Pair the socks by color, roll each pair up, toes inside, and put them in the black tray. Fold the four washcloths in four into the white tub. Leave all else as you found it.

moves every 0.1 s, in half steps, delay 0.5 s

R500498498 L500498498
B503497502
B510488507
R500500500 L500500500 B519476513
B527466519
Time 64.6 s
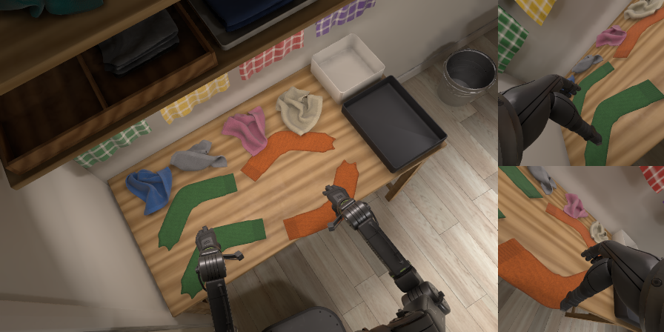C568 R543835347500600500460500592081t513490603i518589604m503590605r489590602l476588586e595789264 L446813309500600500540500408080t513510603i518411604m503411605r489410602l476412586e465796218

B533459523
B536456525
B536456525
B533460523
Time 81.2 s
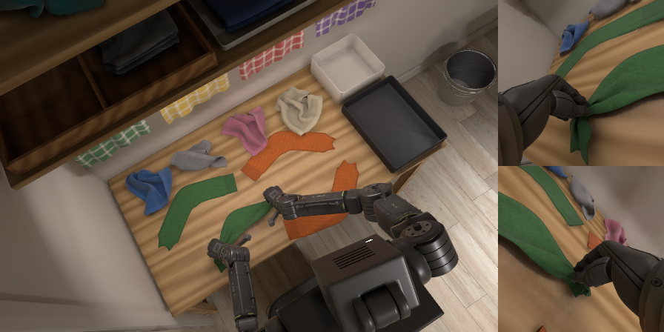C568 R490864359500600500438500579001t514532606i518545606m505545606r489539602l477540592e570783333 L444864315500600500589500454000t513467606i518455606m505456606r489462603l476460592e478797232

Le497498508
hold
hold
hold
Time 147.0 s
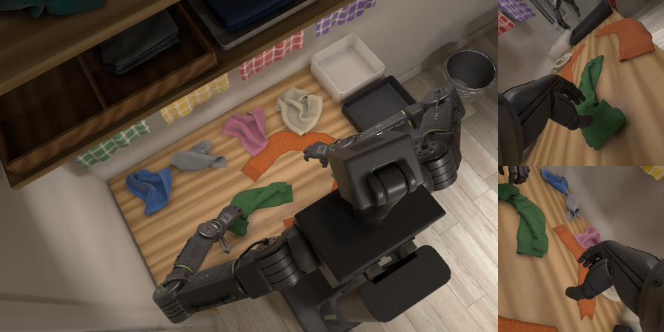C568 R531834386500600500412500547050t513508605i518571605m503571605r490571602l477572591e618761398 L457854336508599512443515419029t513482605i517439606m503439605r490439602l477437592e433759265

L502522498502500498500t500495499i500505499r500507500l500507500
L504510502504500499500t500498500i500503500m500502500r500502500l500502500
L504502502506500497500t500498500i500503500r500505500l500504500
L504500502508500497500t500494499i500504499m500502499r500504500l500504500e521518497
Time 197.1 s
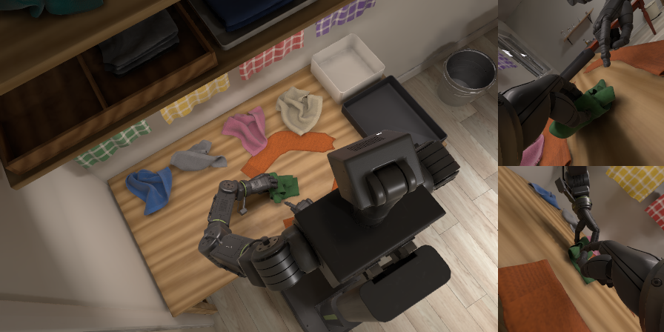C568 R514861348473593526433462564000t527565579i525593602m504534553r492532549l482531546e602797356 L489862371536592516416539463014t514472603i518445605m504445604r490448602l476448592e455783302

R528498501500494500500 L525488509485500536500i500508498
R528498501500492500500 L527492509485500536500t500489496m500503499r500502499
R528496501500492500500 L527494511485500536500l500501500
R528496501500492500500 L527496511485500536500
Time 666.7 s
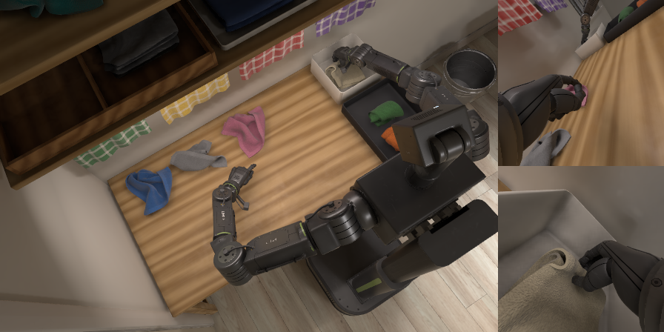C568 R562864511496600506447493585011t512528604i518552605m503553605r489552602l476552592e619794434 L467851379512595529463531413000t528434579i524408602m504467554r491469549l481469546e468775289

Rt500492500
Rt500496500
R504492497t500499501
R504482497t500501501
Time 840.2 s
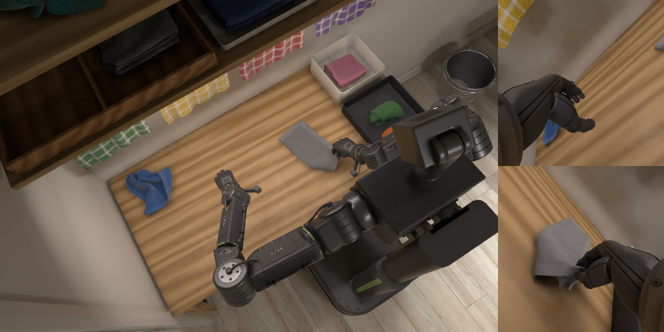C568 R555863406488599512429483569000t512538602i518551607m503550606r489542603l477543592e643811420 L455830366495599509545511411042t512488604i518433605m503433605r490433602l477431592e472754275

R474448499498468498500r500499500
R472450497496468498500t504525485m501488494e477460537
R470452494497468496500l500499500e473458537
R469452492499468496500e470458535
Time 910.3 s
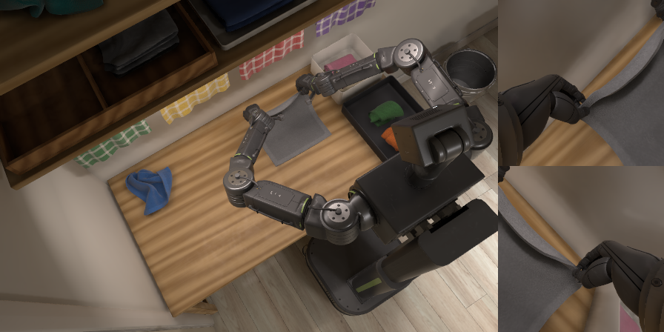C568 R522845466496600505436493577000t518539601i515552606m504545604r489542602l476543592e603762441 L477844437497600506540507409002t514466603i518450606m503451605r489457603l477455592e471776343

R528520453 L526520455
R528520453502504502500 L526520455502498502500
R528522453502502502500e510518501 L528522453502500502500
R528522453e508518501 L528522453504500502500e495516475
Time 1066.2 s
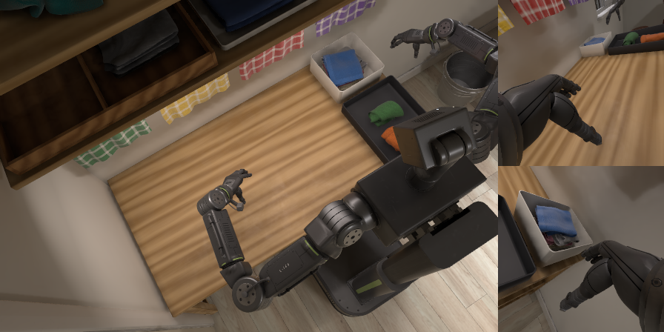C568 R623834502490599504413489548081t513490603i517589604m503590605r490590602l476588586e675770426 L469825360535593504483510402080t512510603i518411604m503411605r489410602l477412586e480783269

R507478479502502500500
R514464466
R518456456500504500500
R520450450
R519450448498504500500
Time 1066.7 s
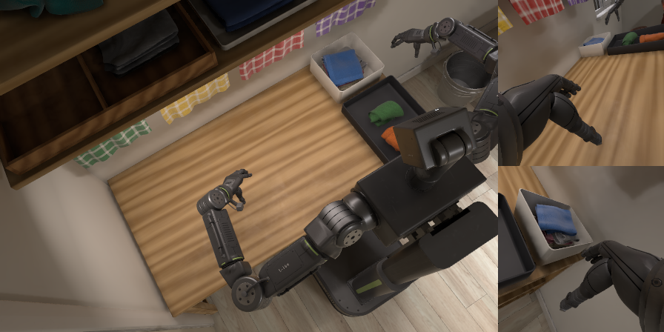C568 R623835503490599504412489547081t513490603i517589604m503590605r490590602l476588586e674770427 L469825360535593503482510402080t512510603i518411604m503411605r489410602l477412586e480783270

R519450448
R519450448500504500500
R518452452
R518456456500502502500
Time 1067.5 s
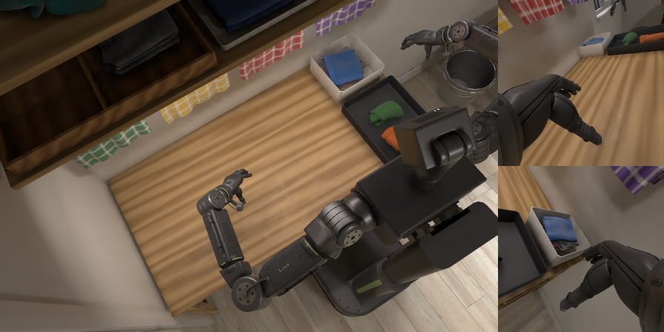C568 R629821489491599505414490550081t513490603i517589604m503590605r490590602l476588586e688760415 L469825360535593503482510402080t512510603i518411604m503411605r489410602l477412586e480783270

hold
hold
hold
hold
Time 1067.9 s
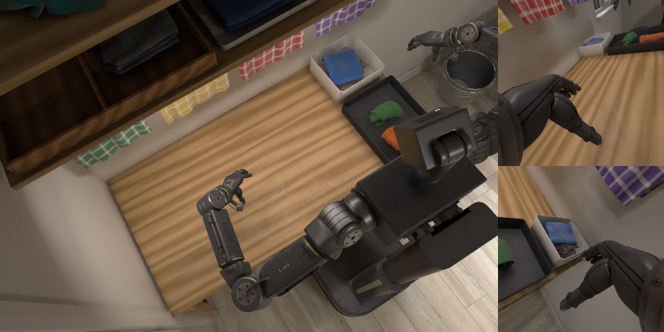C568 R631815483491599505415489552081t513490603i517589604m503590605r490590602l476588586e693755409 L469825360535593503482510402080t512510603i518411604m503411605r489410602l477412586e480783270

hold
hold
hold
hold
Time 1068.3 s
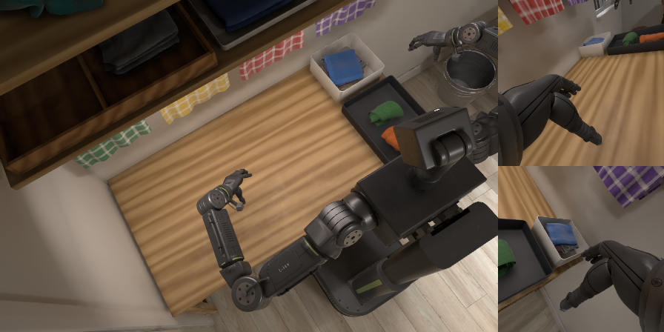C568 R631814482491599505415489552081t513490603i517589604m503590605r490590602l476588586e693755408 L469825360535593503482510402080t512510603i518411604m503411605r489410602l477412586e479783270

hold
hold
hold
hold
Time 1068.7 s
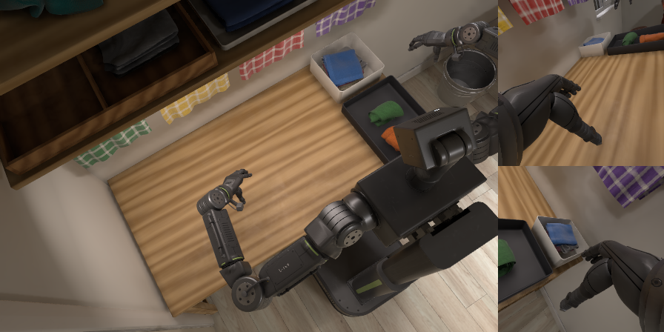C568 R632814482491599505415489552081t513490603i517589604m503590605r490590602l476588586e693755408 L469825360535593503482510402080t512510603i518411604m503411605r489410602l477412586e480783270

hold
hold
hold
hold
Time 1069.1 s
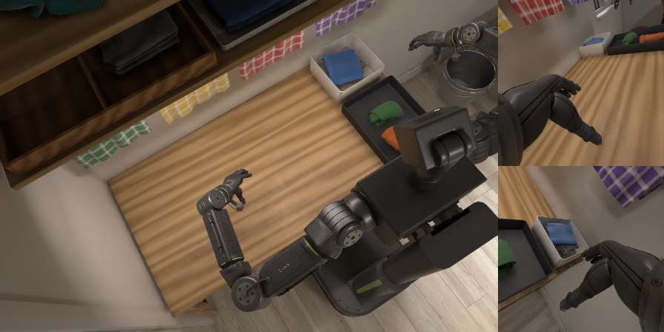C568 R632814482491599505415489552081t513490603i517589604m503590605r490590602l476588586e693755408 L469825360535593503482510402080t512510603i518411604m503411605r489410602l477412586e480783270

done
